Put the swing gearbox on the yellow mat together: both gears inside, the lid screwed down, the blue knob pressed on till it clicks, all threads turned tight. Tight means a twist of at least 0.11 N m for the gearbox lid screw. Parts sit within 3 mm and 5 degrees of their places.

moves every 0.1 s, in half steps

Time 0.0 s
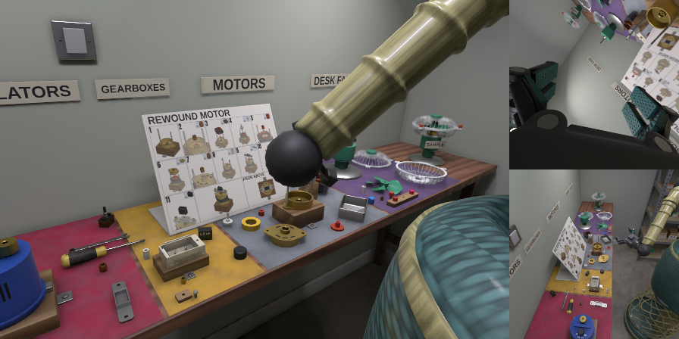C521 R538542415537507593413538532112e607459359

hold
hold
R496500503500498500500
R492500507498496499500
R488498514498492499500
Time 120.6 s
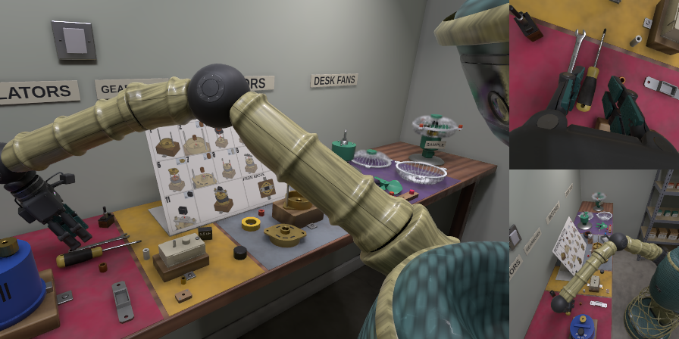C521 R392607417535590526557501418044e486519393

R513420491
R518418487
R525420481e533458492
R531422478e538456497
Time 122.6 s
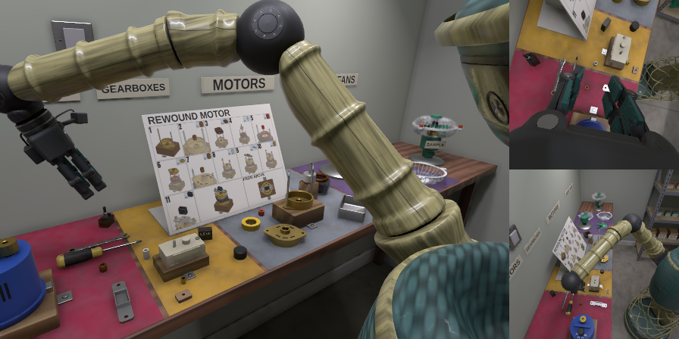C521 R412570410537590525555501416044e508495389

R503500504 B500500457
B500500448
R504498502 B500500440
B500500434
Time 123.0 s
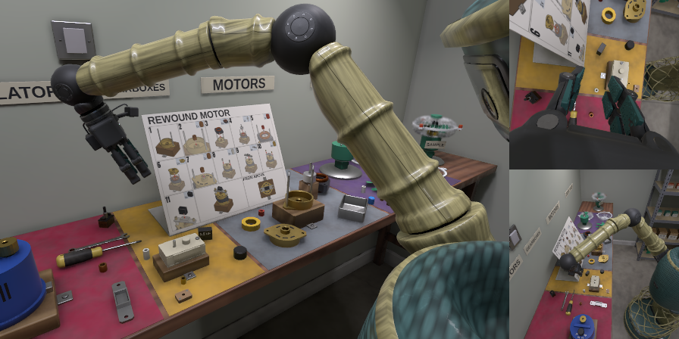C521 R433570434540590519541501409044e525495398

B500500428
B500500425
B500500422
B500500423
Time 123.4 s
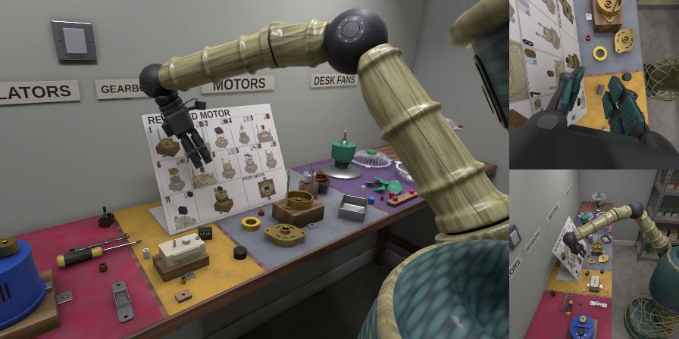C521 R470570462543590509519500402044e552495406

R501500498 B500500424
B500500427
B500500431
B500500438
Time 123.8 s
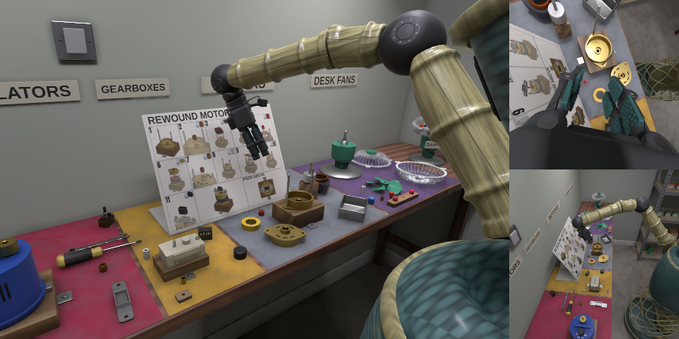C521 R512570480544590499497500400044e579495408

R498498499 B500500447
R496498498 B500500455
R496500498 B500500464
R496500498 B500500475
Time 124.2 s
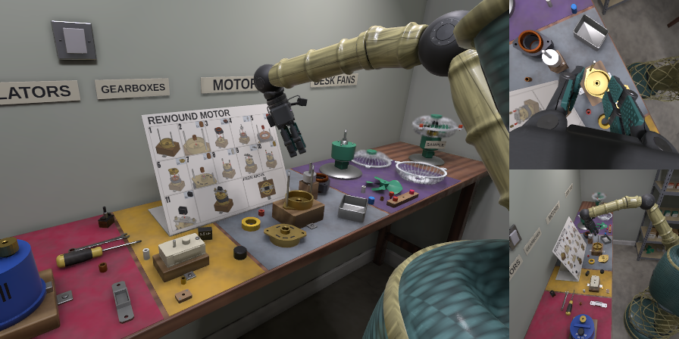C521 R540570487543590493483500402044e596495405

R496500500 B500500486
R494500499
hold
hold
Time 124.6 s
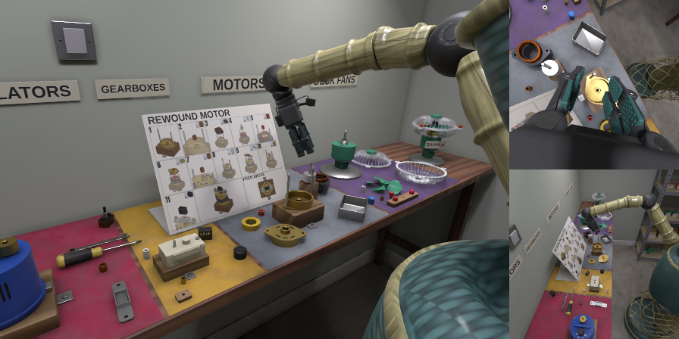C521 R544570488543590492480501402044e598495405

hold
R510502503500496500500
R521506506500492500492
R538512508501486498500
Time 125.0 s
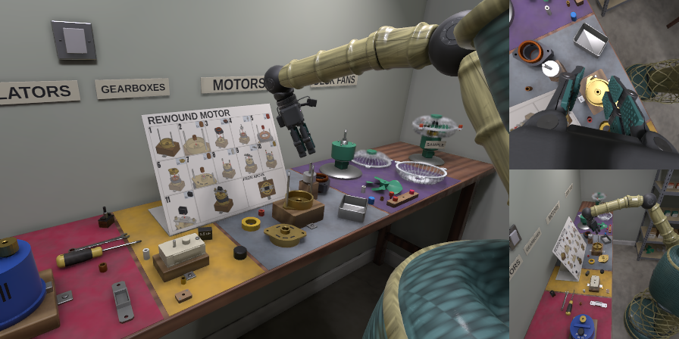C521 R546571488543590493483501401043e600495404

R554518514499480497500e540492500
R567526518499472497500e556494504
R577536521500466496500e564492501
R581540521500460496500e566492498
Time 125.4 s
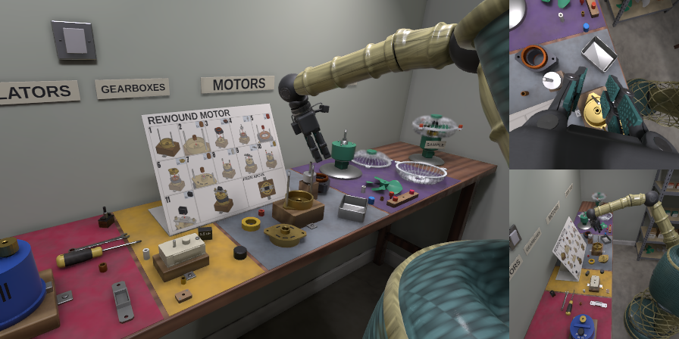C521 R561577492546589502504500400036e611493405

R580540523500456496500e572492496
R582546524503450495500e581494496
R587550524503444495500e590496494
R590550526503442495500e596500493
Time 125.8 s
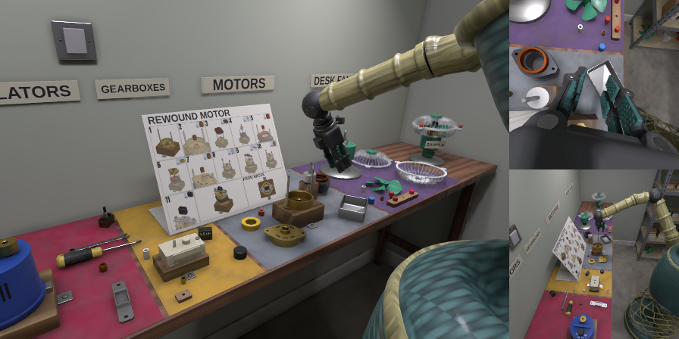C521 R579588497546587521541500409036e629492404

R590550526505444496500e599506490
R587552524505446496500e601512491
R583552522505448496500e600516493
R580552523505454496500e596522493
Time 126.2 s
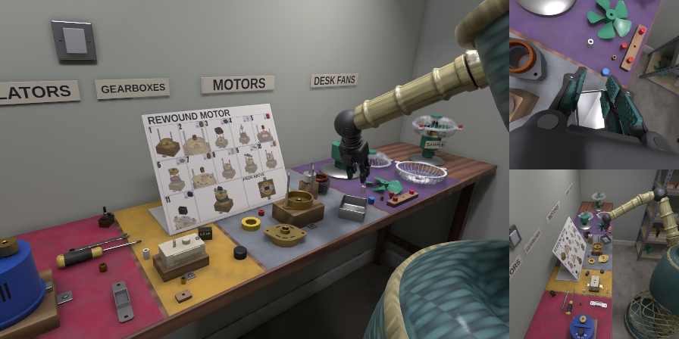C521 R599599503536584540575500433036e651494402

R579552522504460497500e590528494
R565546517503468499500e575526493
R550538512503478499500e555522497
R530526506503486499500
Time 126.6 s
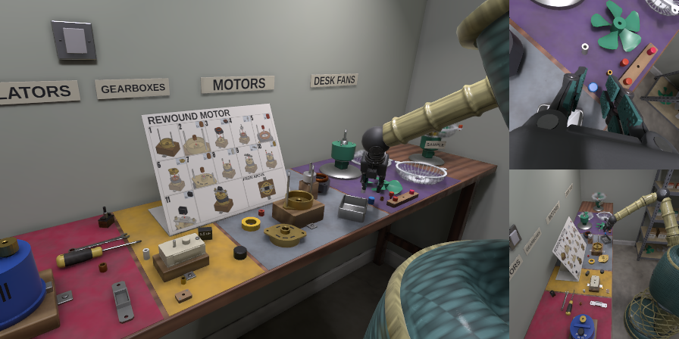C521 R614610506526583550589500454036e667500401

R516516504503492499500
hold
hold
hold
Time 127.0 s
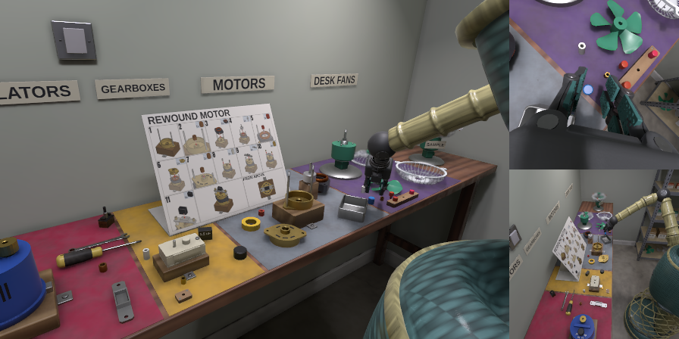C521 R616612507524582552590500457036e670501401

hold
R498506504
R496514507
R497526510
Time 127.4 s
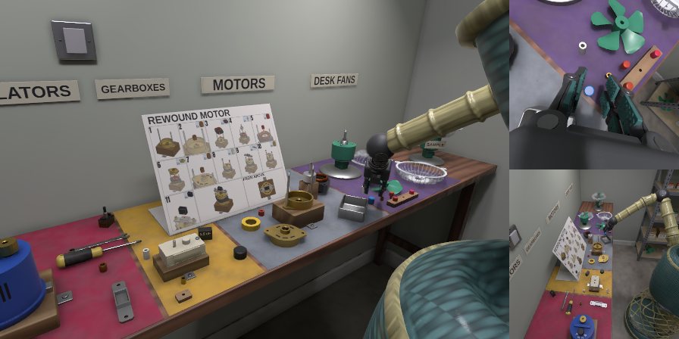C521 R616614508524582552590500457036e669502402

R499532511
R499530511e497518519
R500522509
R502516505
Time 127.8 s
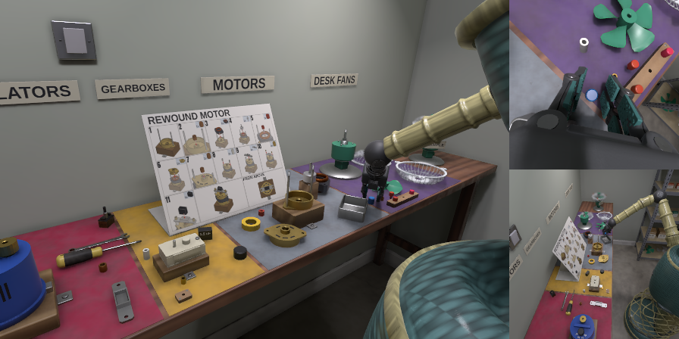C521 R616621510525582552590500457036e667505406

R500508500
R498502499
hold
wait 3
R501498498
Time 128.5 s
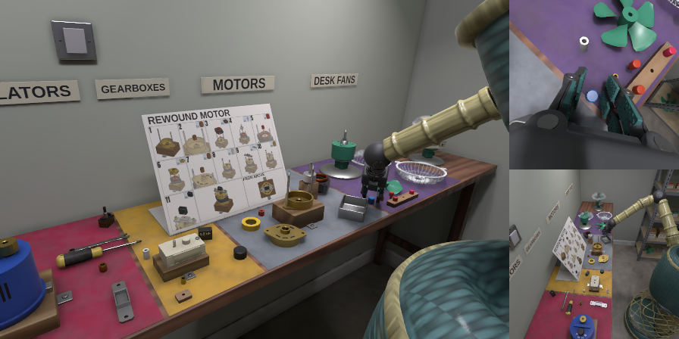C521 R616621510525582552590500457036e667506406

hold
hold
hold
R501498498500500500464
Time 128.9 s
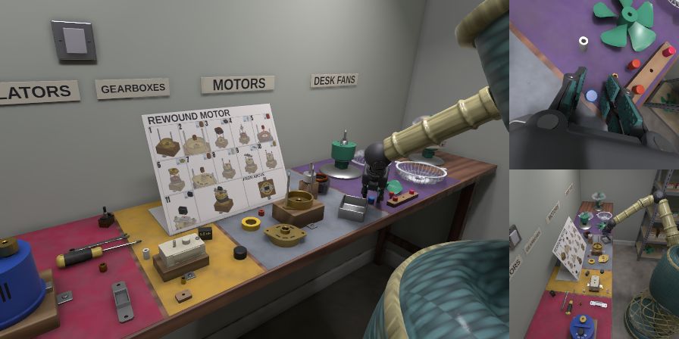C521 R616621510524582552590500457035e667505406

hold
R498500499
R497500501
hold
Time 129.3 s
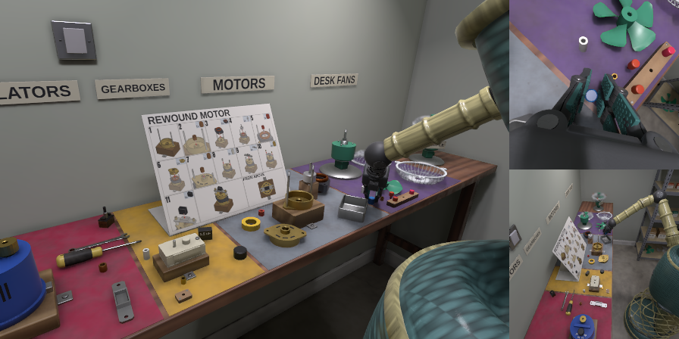C521 R616621510524582552590500457021e667505406

hold
hold
R498494499
R497484496
R495468493500498500500
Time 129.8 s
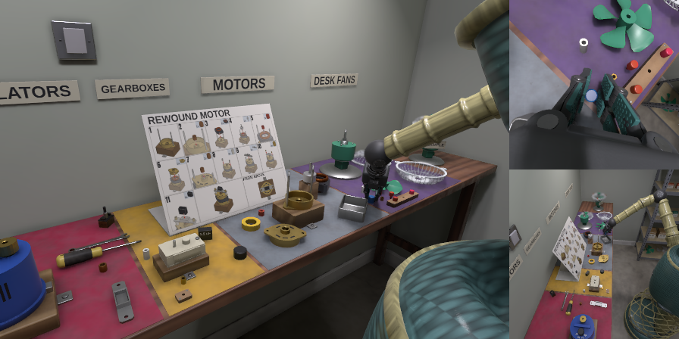C521 R616619510524582552590500457021e667505405

R490454488500496500500
R481442479498494499500e515478471
R471434469498492499500e515474467
R457436456500490500500e506470462
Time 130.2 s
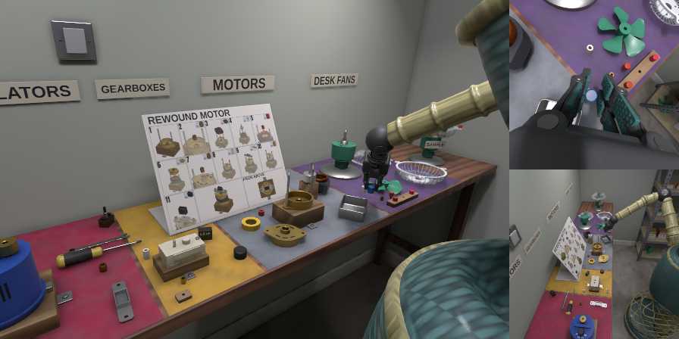C521 R611606505521582553593500462021e670500399

R443440444500486500500e500468460
R432448436500484500500e493468465
R421460431500484500500e486470470
R416472428498482499500e480474477
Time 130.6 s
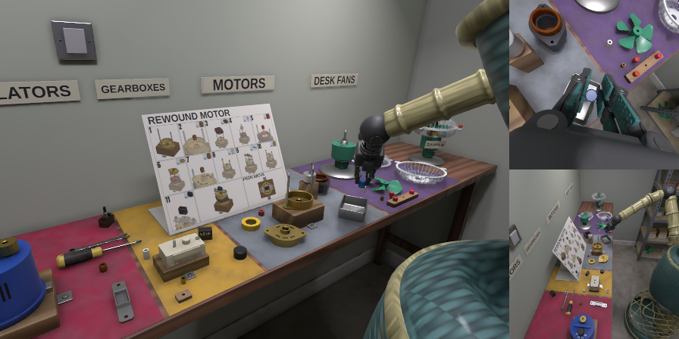C521 R595596490515582555596500474021e668492391

R413478429498480499500e478476482
R410484430499478502500e474478485
R407486431499476502500e472480488
R407490432500476500500e468484493
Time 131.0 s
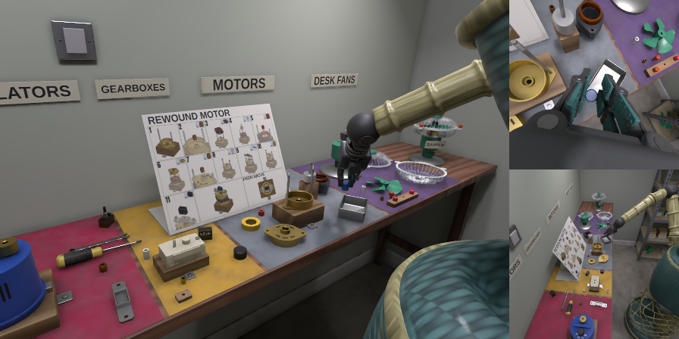C521 R575592475506582557600500490021e662487387

R405492436500476500500e463486497
R404494438497476501500e462486501
R403494435497476501500e461488502
R400496436499474502500e456490502
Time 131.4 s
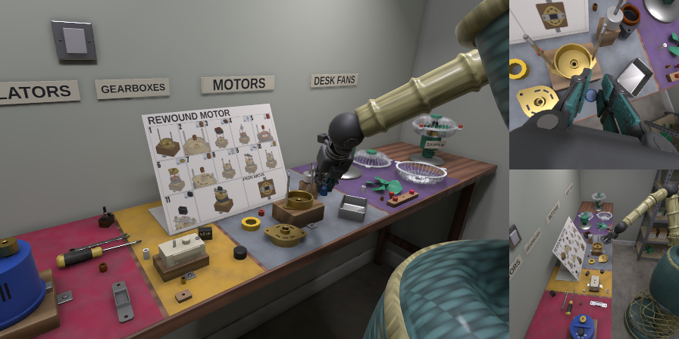C521 R554590461496582557600499508021e653483387

R401498439499474502500e453492503
R398498439499474502500e450492506
R398498439499474502500e446494509
R396498440500474500500e444496512
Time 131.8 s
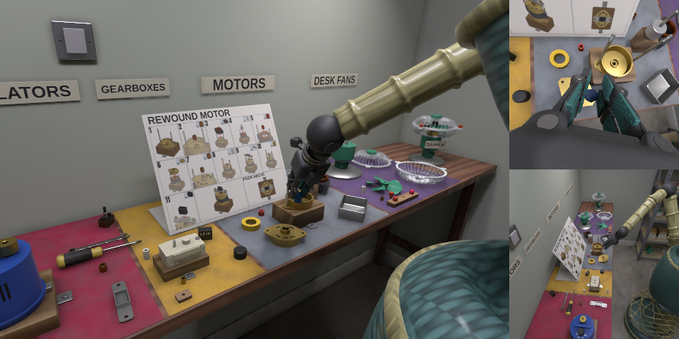C521 R532589448485582555596499527021e641481387

R395500442499474502500e442500513
R397502446499474502500e440502512
R400500449499476502500e440504512
R397500450499476502500e436506512
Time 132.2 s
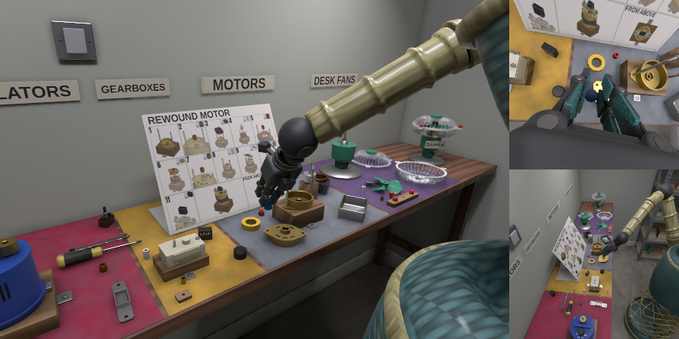C521 R509589437475582551590500544021e627481389

R394500448499476502500e431508512
R391502449499478502500e427510512
R392502452499478502500e424514513
R390502455499480502500e422516512
